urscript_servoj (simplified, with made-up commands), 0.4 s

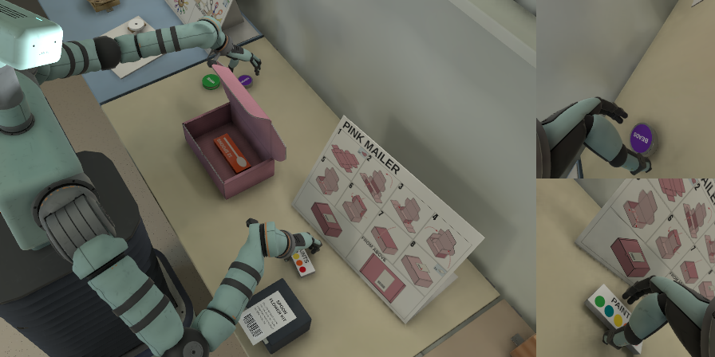R joints 13 60 -19 110 50 -72 67, 475 -371 19, 3 -1 -100, 99 -16 3, 56, tips 13 5 104, 18 73 106, 3 74 105. L joints 54 33 -28 60 66 -64 16, 673 224 42, 3 -1 -100, -94 35 -4, 69, tips 13 1 104, 18 -80 106, 3 -80 105. Torso joints 249. Base. Camera 98 -805 1207, 30 47 -83, 84 -54 0
right: servoj([0.2330, 1.0475, -0.3329, 1.9279, 0.8809, -1.2639, 1.1753])
right: rq_move(77)
right: set_thumb([0.013, 0.005, 0.104])
right: set_index([0.018, 0.073, 0.106])
right: set_middle([0.003, 0.074, 0.105])
left: servoj([0.9495, 0.5687, -0.4945, 1.0404, 1.1459, -1.1215, 0.2751])
left: rq_move(38)
left: set_thumb([0.013, 0.001, 0.104])
left: set_index([0.018, -0.080, 0.106])
left: set_middle([0.003, -0.080, 0.105])
set_torso([0.249])
set_base([0.000, 0.000, 0.0000])

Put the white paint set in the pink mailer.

right: servoj([0.2273, 1.0394, -0.3375, 1.9181, 0.8643, -1.2484, 1.1691])
right: rq_move(94)
right: set_thumb([0.013, 0.009, 0.104])
right: set_index([0.018, 0.070, 0.106])
right: set_middle([0.003, 0.070, 0.105])
left: rq_move(39)
left: set_index([0.017, -0.079, 0.105])
left: set_middle([0.003, -0.079, 0.105])
